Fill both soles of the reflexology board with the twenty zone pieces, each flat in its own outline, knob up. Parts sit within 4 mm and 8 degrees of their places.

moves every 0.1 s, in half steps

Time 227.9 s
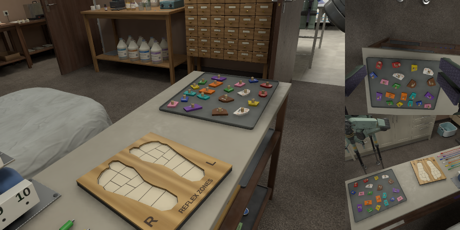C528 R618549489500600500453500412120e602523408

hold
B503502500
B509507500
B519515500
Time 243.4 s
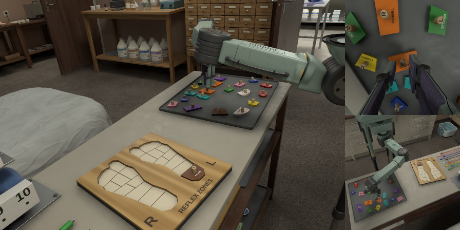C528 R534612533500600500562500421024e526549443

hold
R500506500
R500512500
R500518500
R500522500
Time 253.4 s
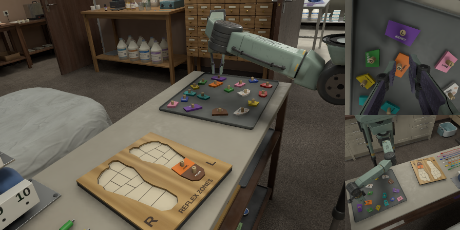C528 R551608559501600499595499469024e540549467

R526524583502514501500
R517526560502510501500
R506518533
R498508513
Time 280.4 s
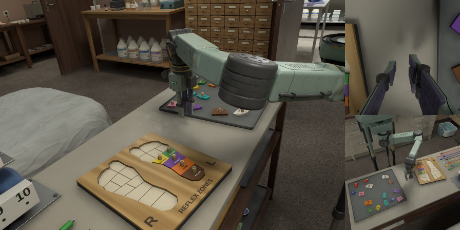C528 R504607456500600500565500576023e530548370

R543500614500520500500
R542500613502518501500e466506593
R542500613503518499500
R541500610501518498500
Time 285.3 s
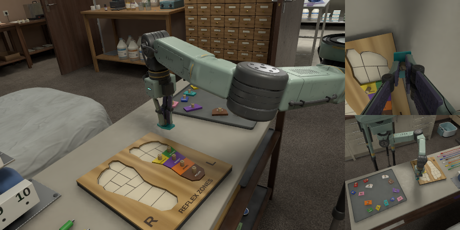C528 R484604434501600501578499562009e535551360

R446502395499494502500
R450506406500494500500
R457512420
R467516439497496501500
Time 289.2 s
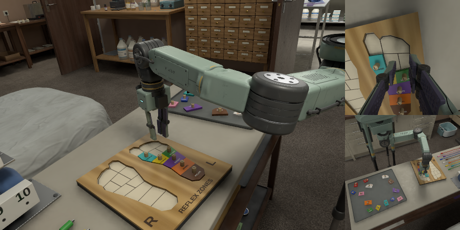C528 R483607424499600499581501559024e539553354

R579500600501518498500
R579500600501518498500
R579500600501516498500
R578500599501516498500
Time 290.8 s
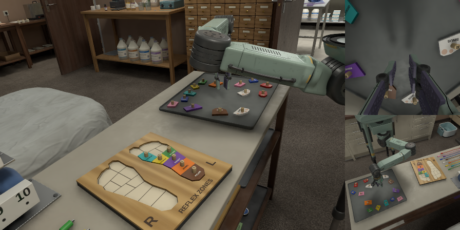C528 R549607510500600499599500512024e521547424

R576500598502516501500
R578500599503518499500
R576504598501516498500
R572510593500516500500
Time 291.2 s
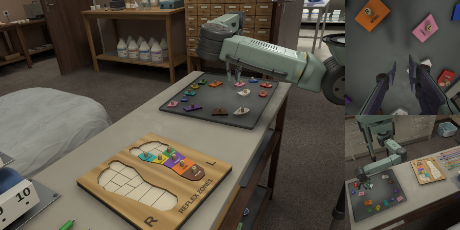C528 R565607531500600499600500500024e529547449

R561520578502514501500
R548526561503510499500
R526522537503506499500
R512514518
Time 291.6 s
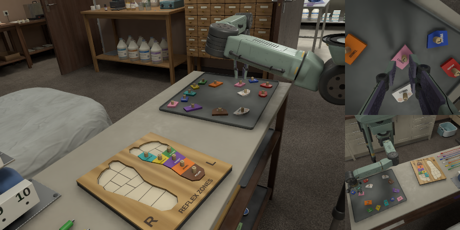C528 R575612545500600499600500492024e537550463

hold
hold
hold
R500500500
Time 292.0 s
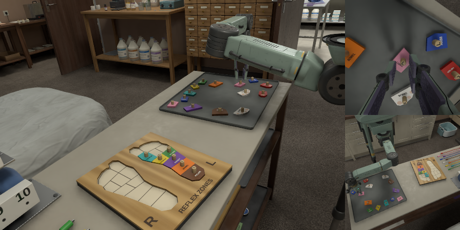C528 R576612545500600500600500492024e537550464

hold
R500506500
R500512500
R500520500e498516503
R501522498
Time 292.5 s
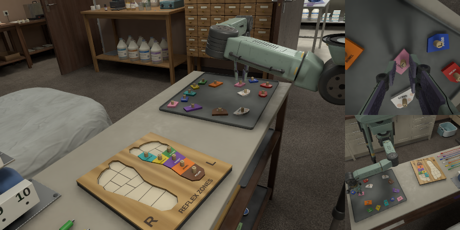C528 R576615545500600500600500492024e537552464

R503518499
R500512500500500500476
hold
hold
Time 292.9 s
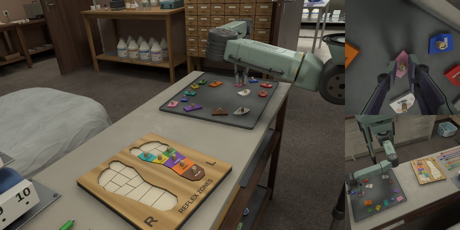C528 R576617545500600500600500492017e536554464

R500500500
hold
hold
hold
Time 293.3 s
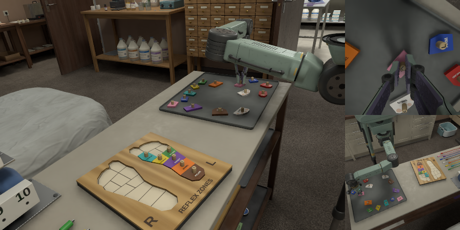C528 R576618545500600500600500492009e536554464

R500492500
R498480499
R491456492500496500500
R483442479500492500500
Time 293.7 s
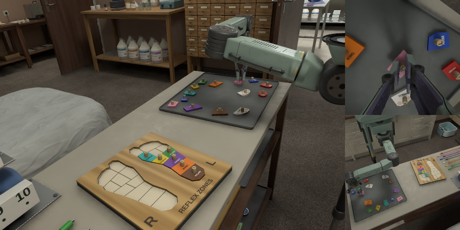C528 R575611544500600500600500493009e536552463

R466446458500486500500
R451464437500478500500
R436482420498470499500
R429494408498468499500
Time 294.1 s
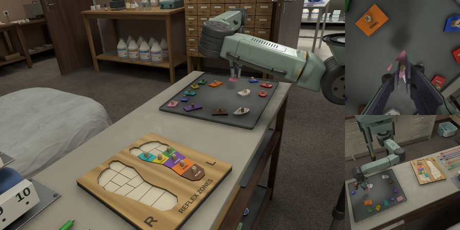C528 R564604530500600501599500511009e529546449

R427500404497466501500
R425500403497464501500
R424500405498466499500
R423500404498466499500e480502387
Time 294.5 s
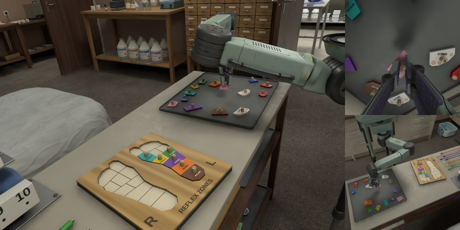C528 R548604509500600501594499535009e522544425

R426502406498466499500e488504390
R424502402499464502500e496502388
R424500402499464502500e505498390
R426500406498466499500
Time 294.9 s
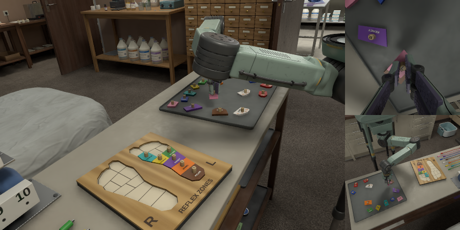C528 R532604488500600500581500559009e521545401

R424500405498466499500
R426500406499466502500
R425500403499466502500
R426500406498466499500
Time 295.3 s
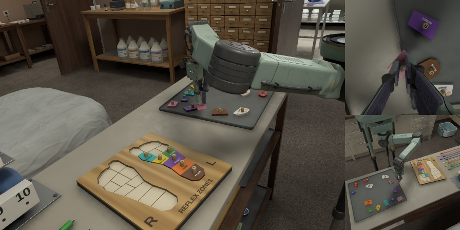C528 R517604467500600500563500577009e527545380

R424500405498466499500
R426500406499466502500
R426500406499466502500
R424500405499466502500
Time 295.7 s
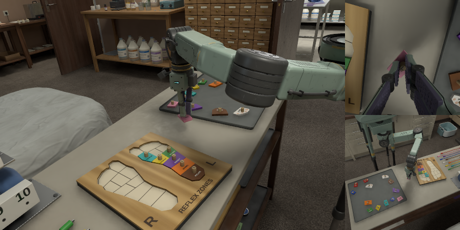C528 R501604447500600500542499591009e534545364

R426500406499466502500e528512451
R426500406500466500500e525512459
R429502408500468500500
R431506412497468501500
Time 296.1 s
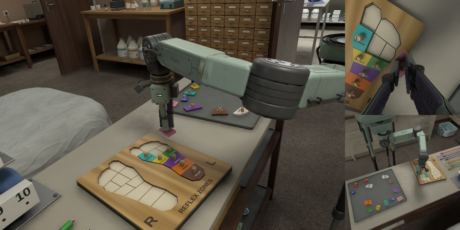C528 R485605426501600501518499598009e540547355

R441512426497474501500
R455514445499480502500
R473512465499488502500
R488508485499494502500
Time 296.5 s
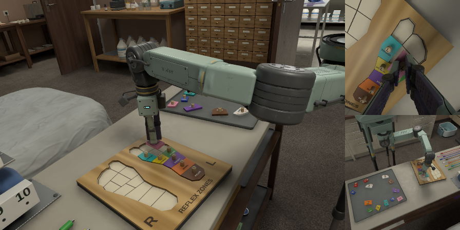C528 R477607415500600500505500600009e542549353

R495504497
hold
R500500500
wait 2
R500508500
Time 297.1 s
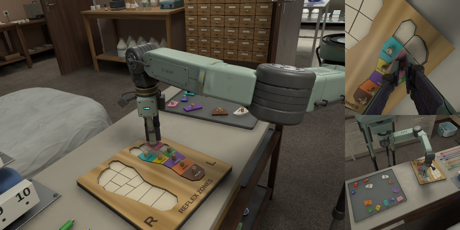C528 R477608415500600500504500600009e542549352

R500516500
R500524500500498500500
R500524500
R502520501
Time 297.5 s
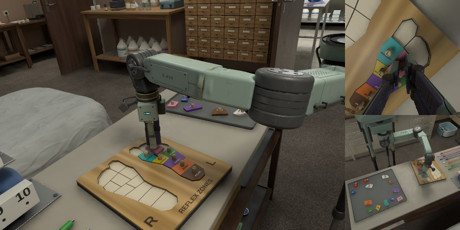C528 R477611415500600499503501600009e541551352

R502514501
R500512500
R500510500
hold
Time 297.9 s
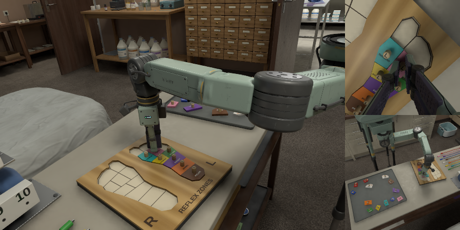C528 R477615415500600500503500600009e541552352

hold
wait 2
R500502500500500500510
hold
hold
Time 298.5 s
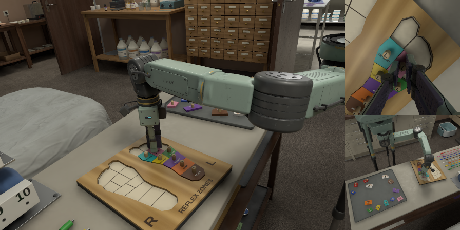C528 R477615415500600500503500600012e541552352

hold
hold
hold
R500494500
R500486500
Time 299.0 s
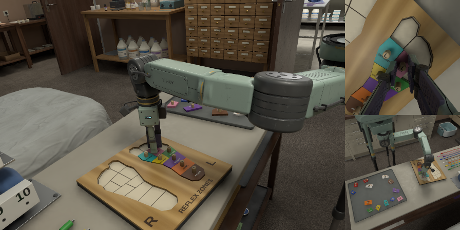C528 R477615415500600500503500600019e541552352

R505474506500502500504
R515462517
R530462535500504500500
R548478554500506500500
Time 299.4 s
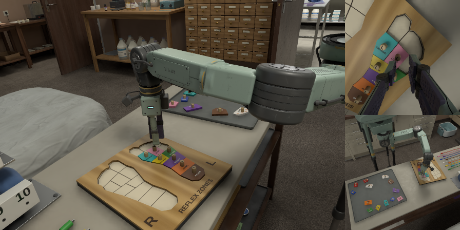C528 R480608419500600500505500600023e542548353

R563492574501508498500
R572498586501508498500
R580500593500510500500
R580500593500510500500e474494538
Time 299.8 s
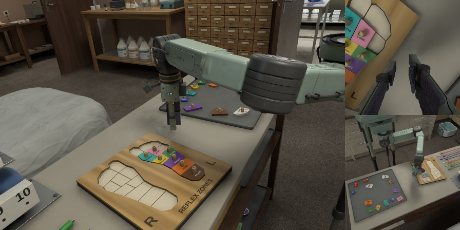C528 R495607437500600500512501599023e539545358

R580500593501510498500e470498545
R580500593501510498500
R580500593501510498500
R578500592501510498500
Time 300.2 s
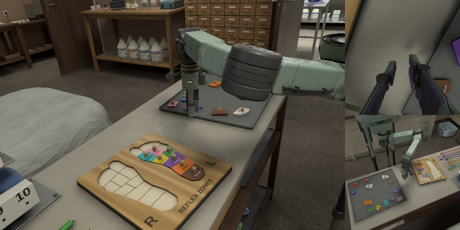C528 R512607457500600500519501598023e532543369

R580500593501510498500
R580500593500508500500
R580500593500508500500
R580500593501510498500
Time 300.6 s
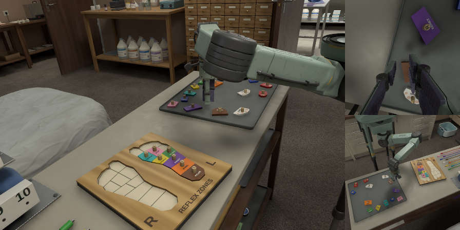C528 R529607477500600499525501597023e525540388

R580500593503510499500
R578500592503510499500e488502603
R580500593501510498500
R578500592500510500500
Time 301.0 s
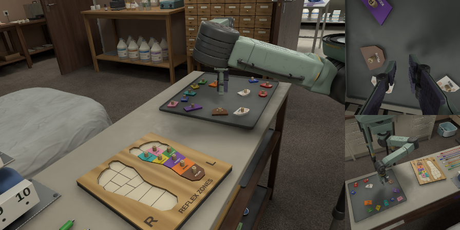C528 R544607495500600500532500595023e522539411

R579500590502510501500
R581500594503510499500
R581500594501510498500
R581500594500510500500
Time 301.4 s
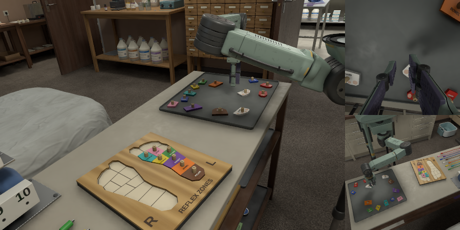C528 R563607518500600499540501592023e526539436

R580500593502510501500
R578500592503510499500
R578502592503510499500
R578508592501510498500
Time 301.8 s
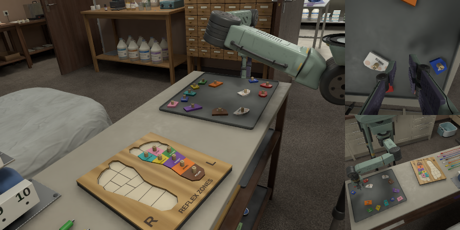C528 R580607538500600499546501589023e537540459

R567516579502508501500
R553524565502506501500
R536524544503504499500
R518516524
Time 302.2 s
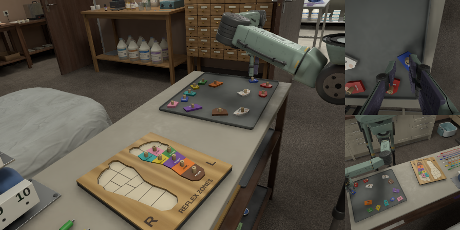C528 R592611552500600499551501586023e548545474

R505508511
hold
hold
R500500500
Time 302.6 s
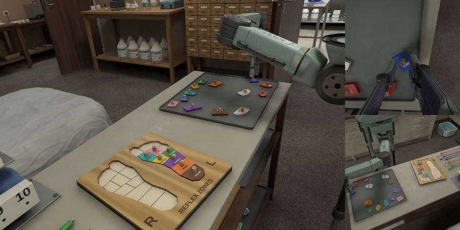C528 R593612554500600500551500586023e549545475

hold
R500504500
R500508500
R500516500
R500522500
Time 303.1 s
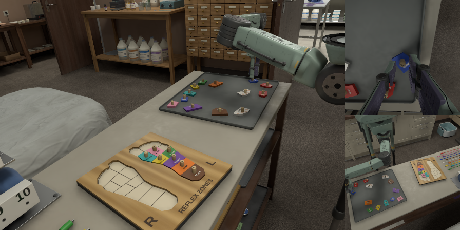C528 R593614554500600500551500586023e549546475

R500520500
R500514500
R500508500500502500476
hold
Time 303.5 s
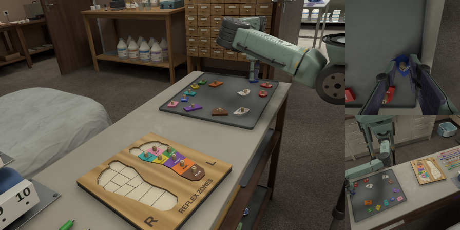C528 R593617554500600500551500586023e548548475

R500502500500500500500
R500500500
hold
hold
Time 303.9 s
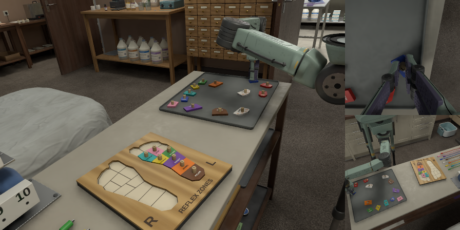C528 R593618554500600500551500586010e548548475

R500494500
R498486499
R493468493
R485444483500504500500
